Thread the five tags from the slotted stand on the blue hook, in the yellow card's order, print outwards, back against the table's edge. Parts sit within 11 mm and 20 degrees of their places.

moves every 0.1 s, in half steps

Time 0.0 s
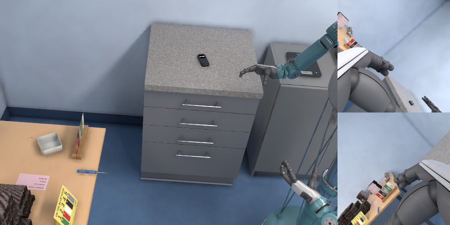C542 R614791636440502420420503560096t515488623i521606624m504606625e700733653 L637788505511489599599508490096t515512623i521394624m504394625e695741460

hold
B502500499
B507499498
B514499496
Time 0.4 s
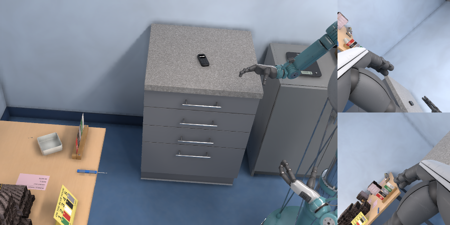C542 R613791636439502421421503561096t515488623i521606624m504606625e699733652 L635788505511489599599508489096t515512623i521394624m504394625e693741460

B521498494
B528497492
B535496490
B541496488
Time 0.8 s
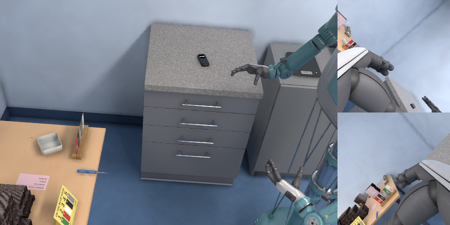C542 R604791637438502422422503562096t515488623i521606624m504606625e690733651 L624788505514489598599508487096t515512623i521394624m504394625e680741459

B546495487
B552494485
B556494484
B560493483
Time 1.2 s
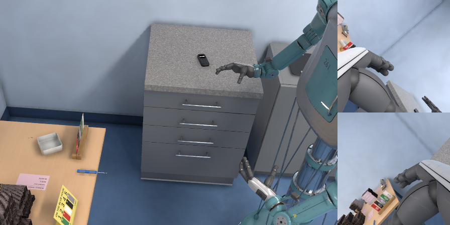C542 R586791638434502425425503566096t515488623i521606624m504606625e673733648 L600788505518489598598508483096t515512623i521394624m504394625e654741457

B564493482
B567492480
B569492480
B570492480
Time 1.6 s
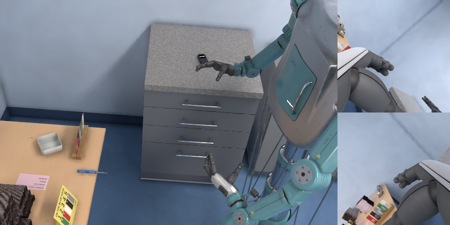C542 R559791641429502429429503571096t515488623i521606624m504606625e650733646 L564788508524489596597508476096t515512623i521394624m504394625e620741456

B571492479
B572492479
B571492479
B570492480
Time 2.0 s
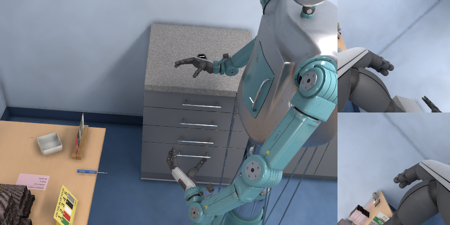C542 R534791646425502434434504575096t515488623i521606624m504606625e625733645 L531789513531489595595508470096t515512623i521394624m504394625e583741457

B568492480
B565492481
B562493482
B558493483
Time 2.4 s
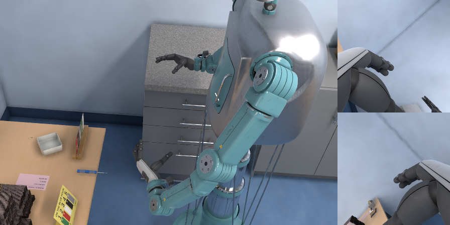C542 R512791652421502438438504579096t515488623i521606624m504606625e602733646 L501789519536489593593508465096t515512623i521394624m504394625e549741461

B553494485
B548495486
B543496487
B538496489
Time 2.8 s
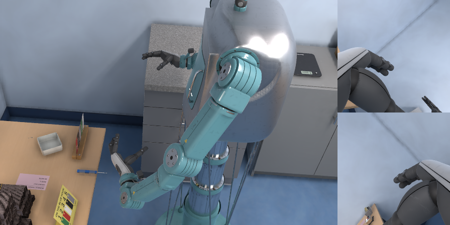C542 R496791657419502442442504581096t515488623i521606624m504606625e585733647 L480789525540489591592508461096t515512623i521394624m504394625e524741465

B531497491
B524497493
B518498495
B511499497
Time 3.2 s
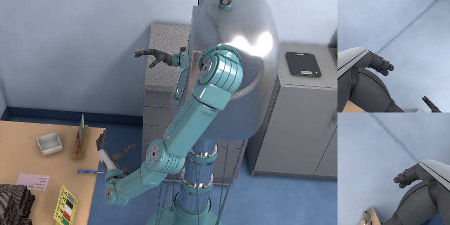C542 R488791660418502443443504582096t515488623i521606624m504606625e576733648 L469788528541489590591508459096t515512623i521394624m504394625e511741467

hold
hold
hold
hold
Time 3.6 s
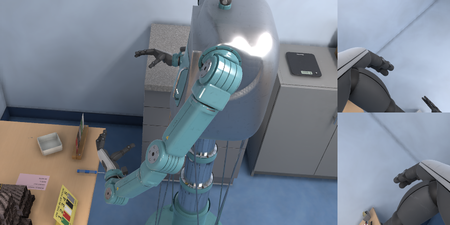C542 R489791660418502443443503582096t515488623i521606624m504606625e575733648 L470788528542489590591508459096t515512623i521394624m504394625e510741467

hold
hold
hold
hold
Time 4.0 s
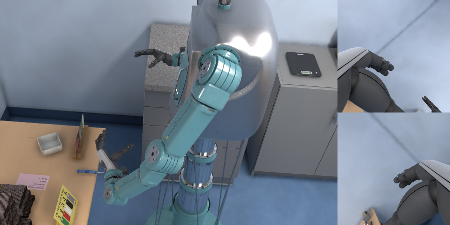C542 R488791660418502443443503582096t515488623i521606624m504606625e575733648 L469788528541489590591508459096t515512623i521394624m504394625e510741467

hold
hold
Re505502503 Le504504483
R500498500 L500498500e507506471
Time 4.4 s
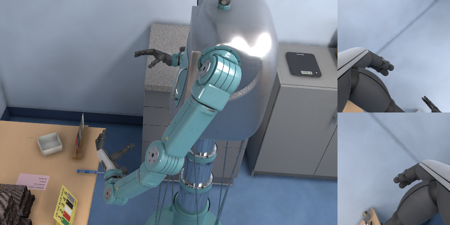C542 R488791660418502443443504582096t515488623i521606624m504606625e575733648 L469789528541489590591508459096t515512623i521394624m504394625e510741466

Re515504506 Le508510465
Re516506507 Le508510465
Re518508509 Le508514462
Re520510509 Le508516462
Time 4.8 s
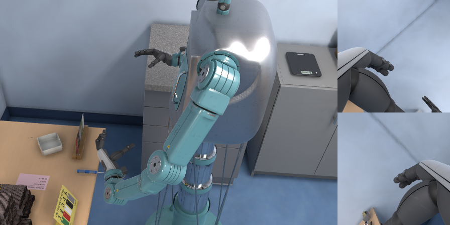C542 R488791660418502443443504582096t515488623i521606624m504606625e579735650 L469788528542489590591508459096t515512623i521394624m504394625e512743459

Re520510509 Le508516460
Re522512511 Le508518460
Re523512509 Le508520460
R500498500e523514509 Le507522461
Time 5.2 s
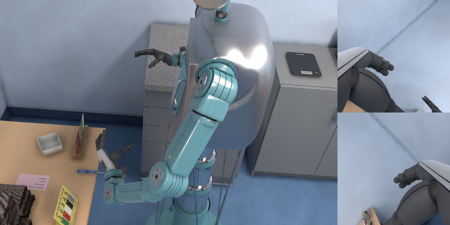C542 R488791660418502443443504582096t515488623i521606624m504606625e583737652 L469788528542489590591508459096t515512623i521394624m504394625e513747451

Re523514509 Le505522462
Re522514508 Le506522464
Re519516508 L500498500e506522466
Re519516508 Le503522469
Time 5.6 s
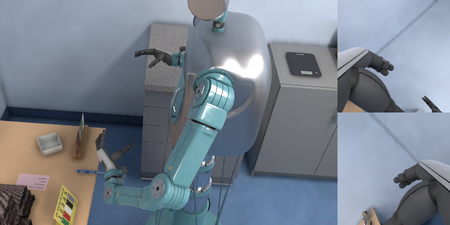C542 R488791660418502443443504582096t515488623i521606624m504606625e588740653 L469788528541489590591508459096t515512623i521394624m504394625e514752443

Re518516506 Le501524470
Re518516506 Le503524472
Re517516504 Le502524475
Re515516503 Le501522476
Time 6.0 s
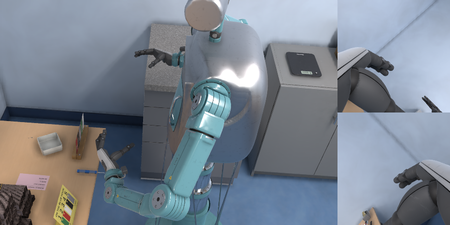C542 R488791660418502443443503582096t515488623i521606624m504606625e592743655 L469788528541489590591508459096t515512623i521394624m504394625e515757437

Re514516501 Le501522476
Re514516501 Le499524477
Re514516501 Le501524479
Re513514500 Le501524479
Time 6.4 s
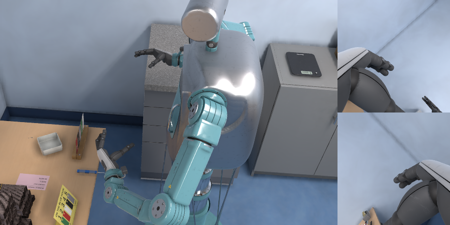C542 R488791660418502443443504582096t515488623i521606624m504606625e595746655 L469788528541489590591508459096t515512623i521394624m504394625e515762432

Re513514500 Le499522480
Re510514500 Le498522481
R500500500e509514498 Le499520486
Re508514494 Le498516488
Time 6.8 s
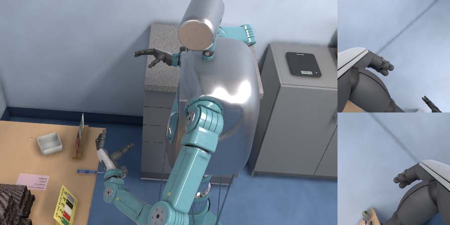C542 R488791660418503443443504582096t515488623i521606624m504606625e597749655 L469788528541489590591508459096t515512623i521394624m504394625e515766429

Re510520487 L500502500e498512491
R500502500e510522484 Le499512493
R500502500e509518485
Re504516489
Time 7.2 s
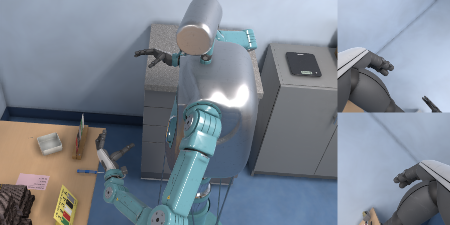C542 R488791660418502443443503582096t515488623i521606624m504606625e599753652 L469788528541489590591508459096t515512623i521394624m504394625e514768427

R500502500 L500502500
hold
hold
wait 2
Ri499500500m500490500
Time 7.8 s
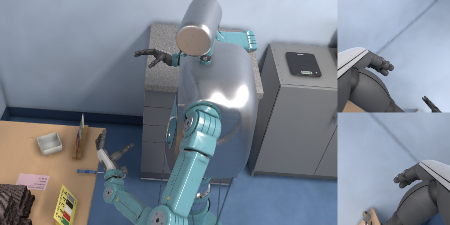C542 R488791660418502443443504582096t515488623i521606624m504606625e599754651 L469788528541489590591508459096t515512623i521394624m504394625e514769427

Ri497500500m500466493 L500500500
Ri495500500m501445471
Ri495500500m502451457
Rm502473462
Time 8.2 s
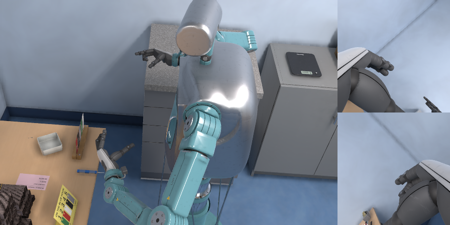C542 R488791660418502443443504582073t515488623i516605624m505547591e599754651 L469788528541489590591508459096t515512623i521394624m504394625e514769427

Rm501492479
Rm500497492
Rm500500494
hold
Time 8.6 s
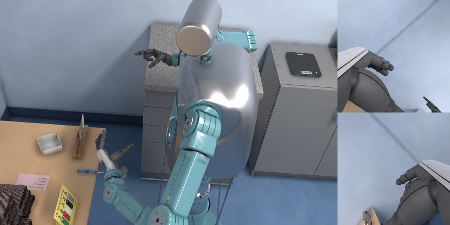C542 R488791660418502443443504582071t515488623i515605624m506543577e599754651 L469788528541489590591508459096t515512623i521394624m504394625e514769427

Lt514491502i501494498m500497500
Lt545465498i502482491m500486497
Lt559434481i504473484m500477494
Lt541414461i504470477m500466485
